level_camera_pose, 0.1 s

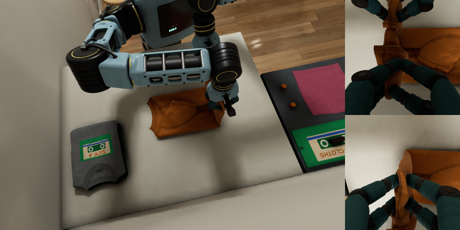R 138 570 260, 17 98 3, -96 17 -20, 3, tips 18 -9 130, 19 10 130, -19 9 130, -19 -10 132. L 101 558 370, 16 90 -41, -98 8 -20, 0, tips 18 2 131, 19 -7 133, -19 -26 129, -19 -11 123. Base. Camera 754, -4 93 35, 100 4 0
R535643315517598503404517480003t500500500i500500500m500500500r500500500 L525639342516590459402508480000t500500500i500500500m500500500r500500500 B500500500

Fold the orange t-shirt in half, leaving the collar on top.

R542643317517598504405517475000t500529482i500459468m500461469r500542466 L531639344518590460404508475000t500469478i500544462m500536483r500476477 B496497481
